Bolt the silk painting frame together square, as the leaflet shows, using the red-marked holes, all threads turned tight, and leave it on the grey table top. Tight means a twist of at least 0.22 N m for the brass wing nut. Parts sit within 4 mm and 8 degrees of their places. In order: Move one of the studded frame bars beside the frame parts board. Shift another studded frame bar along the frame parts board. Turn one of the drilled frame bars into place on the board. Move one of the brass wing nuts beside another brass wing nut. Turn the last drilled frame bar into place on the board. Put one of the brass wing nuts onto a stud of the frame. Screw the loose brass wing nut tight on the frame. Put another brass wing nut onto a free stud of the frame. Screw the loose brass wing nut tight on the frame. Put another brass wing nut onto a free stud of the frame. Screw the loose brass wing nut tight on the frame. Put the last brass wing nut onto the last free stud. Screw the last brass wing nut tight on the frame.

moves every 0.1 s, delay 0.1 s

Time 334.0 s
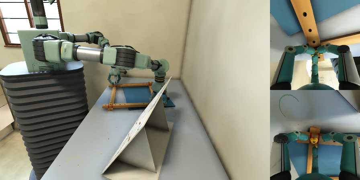C524 R538616459499600500403499524042t500471633i525515632m475515633e488535414 L460618542498600501530501405010t500515631i508495630m488493632e419529589

R499498498500422500500
R499498499500423500500
R499498499500423500500
R500498500500423500500
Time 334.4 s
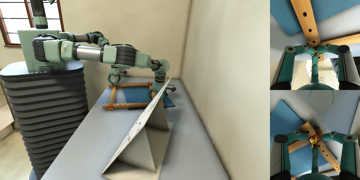C524 R538616459499600500420499440042t500471633i525515632m475515633e488534414 L460618542498600501530501405010t500515631i508495630m488493632e419529589

R500498500500422500500
R500498500500422500500
R499498501501422500500
R499498501501422500500
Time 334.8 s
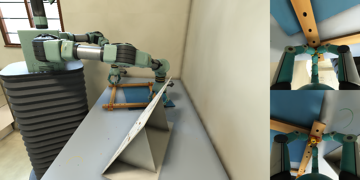C524 R539616459500600499507499400042t500471633i525515632m475515633e488532415 L460618542498600501530501405010t500515631i508495630m488493632e419529589

R499499501500422500500
R499499501500423500500
R499498501500436500500
R499498500500459500500
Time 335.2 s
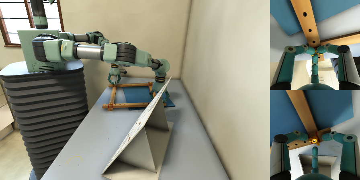C524 R539616459500600500581500442042t500471633i525515632m475515633e489532415 L460618542498600501530501405010t500515631i508495630m488493632e419529589

hold
hold
hold
hold
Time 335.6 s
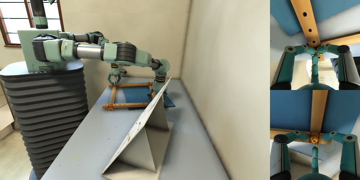C524 R539616459500600500593500464042t500471633i525515632m475515633e489531416 L460618542498600501530501405010t500515631i508495630m488493632e419529589

Rt500505500i497498500m504498500
Rt500506500i496498500m504497500
Ri496498500m504497500
Rt500503500i496498500m504497500
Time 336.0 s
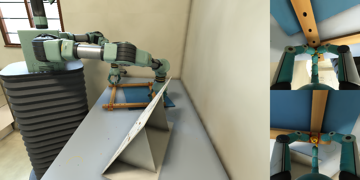C524 R539616459500600500593500464035t500475633i522513632m478513633e489531416 L460618542498600501530501405010t500515631i508495630m488493632e419529589

Rt500503500i496498500m504497500
Ri496497500m505498500
Rt500503500i496497500m505498500
Rt500503500i496497500m505498500
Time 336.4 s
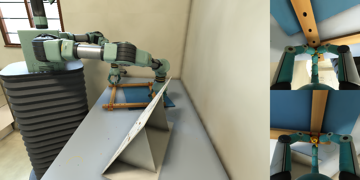C524 R539616459500600500593500464026t500479633i518510632m483510633e489531416 L460618542498600501530501405010t500515631i508495630m488493632e419529589

Rt500504500i496498500m504497500
Rt500504500i496498500m504497500
Rt500504500i496498501m500499500
Rt500504499i498499500
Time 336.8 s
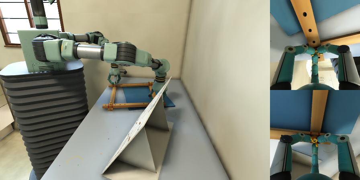C524 R539616459500600500593500464016t500483633i514508633m487507633e489532416 L460618542498600501530501405010t500515631i508495630m488493632e419529589

Rt500503498i496497497m505498497
Rt500508494i489493490m513493491
Rt500510492i485491487m516492488
Rm512494491
R498498500500504499500m511495492
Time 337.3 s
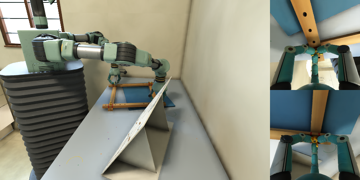C524 R539616459500600500593500464014t500483633i514508633m490505631e489532416 L460618542498600501530501405010t500515631i508495630m488493632e419529589

R498498500500523500500i485491488
R498497500500545500500t500508495i485491488
R498497499500561500500
R497497499500569500500t500509494i484490487m511496492
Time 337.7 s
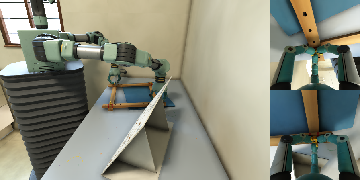C524 R539616459500600500579500438012t500485632i514507632m490504631e488532415 L460618542498600501530501405010t500515631i508495630m488493632e419529589

R497497499500571500500
R497497499500572500500t500510493i482490485m512496491
R498498499500573500500t500512492i480489483m514495489e501501506
R498498499500573501500t500513491i479488481m515494488
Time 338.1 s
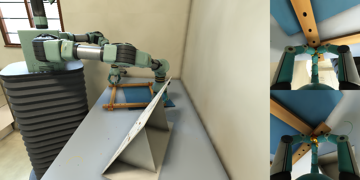C524 R538616459500600500510500401012t500485632i514507632m490504631e488533414 L461618542498600501530501405010t500515631i508495630m488493632e419529589

R498497500500573500500
R498498500500573500500 Li493496498
R499498500500572500500m515495488
R499499499500572500500
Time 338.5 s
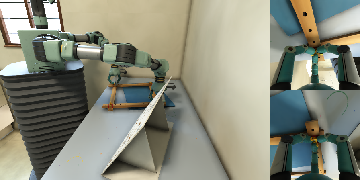C524 R538616459500600500426500432011t500485631i514507632m491504631e488533414 L461618542498600501530501405010t500515631i508495630m488493632e419529589

R499499499500573500500
R499499499500573500500
R499500499501573500500
R499500499501573500500
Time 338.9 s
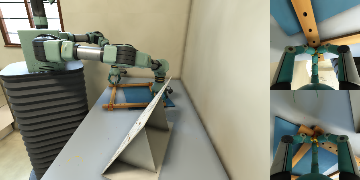C524 R538616460500600500400500498011t500486631i514508633m491505631e488534414 L461618542498600501530501405010t500515631i508495630m488493632e419529589

R500500499500573500500t500511493
R499501499500570500500
R499501499500560500500
R499501499500548500500
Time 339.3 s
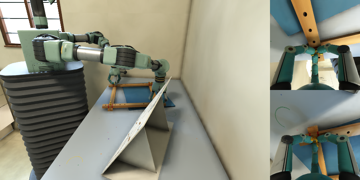C524 R538616460500600500430500571011t500486631i514507633m491505631e488535414 L461618542498600501530501405010t500515631i508495630m488493632e419529589

R499501499500539500500i479487480m514495490
R499501499500535500500
R498501499500534500500
R498501499500534500500
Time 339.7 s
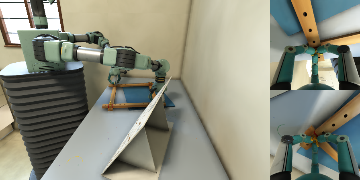C524 R539616460500600501469499595011t500486631i515507633m491505631e488536414 L461618542498600501530501405010t500515631i508495630m488493632e419529589

R498501499500533500500
R498501499500533500500
R498501499499533500500
R498501499499534500500t501511493i478488479m513495491
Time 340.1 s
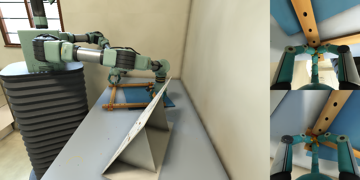C524 R539616460500600501506499600011t500486631i515507633m492505631e488537414 L461618542498600501530501405010t500515631i508495630m488493632e419529589

R498501500499534500500
R498501500500533499500
R497501500500533499500
R497501500500532500500t501511493i477489478m511494492
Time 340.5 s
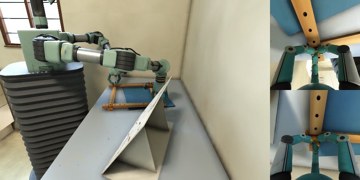C524 R539616459500600501547499588011t500486631i516506633m493506631e488538413 L460618542498600501530501405010t500515631i508495630m488493632e419529589

R497501501499527500500
R497501501499520500500
R497500501499514500500t501511493i475490478m508493493
R497500502500512500500
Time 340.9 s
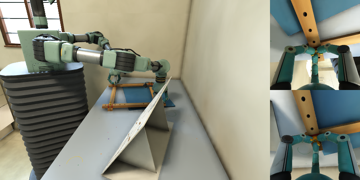C524 R539616459500600500568500573011t500486631i517505633m494506631e488539413 L460618542498600501530501405010t500515631i508495630m488493632e419529589

R498498500500500500500 L499499500500500500500
Rt501511493i475491477
hold
Rt501511493m507493494
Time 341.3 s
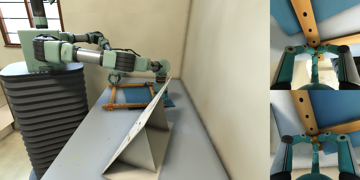C524 R539616459500600501568500573011t500486631i517506633m494506631e488539413 L460618542498600501530501405010t500515631i508495630m488493632e419529589

Rt501511493
Rt501511493i475491476
R498499501499503499500t501511493
R498499500499508499500t501511493m507492494
R498499500499513500500t501511493i474491476
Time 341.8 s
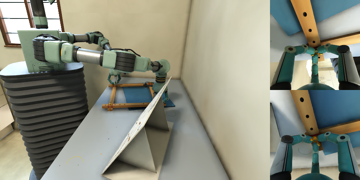C524 R539616459500600501568500573011t500486631i517506633m494506631e488539413 L460618542498600501530501405010t500515631i508495630m488493632e419529589

R498500500499515500500t501511493
R498500501499516500500t501511493
R498500501499516499500t501511493i474492475
R498500501499513499500t501511493
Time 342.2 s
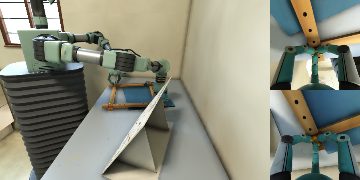C524 R539616459500600500578500563011t500486631i517505633m494506631e488539413 L460618542498600501530501405010t500515631i508495630m488493632e419529589

Rt501511493
Rt501511493i473492475
Rt501511493
Rt501511493m506492495
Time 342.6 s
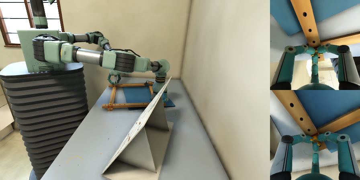C524 R539616459501600500584500554011t500486631i517505632m494506631e488539413 L460618542498600501530501405010t500515631i508495630m488493632e419529589

Rt501511493i473493475
R498498500500500500500t501511493m506491495 L499499500500500500500
Rt501511493
Rt501511493
Rt501511493i473493474
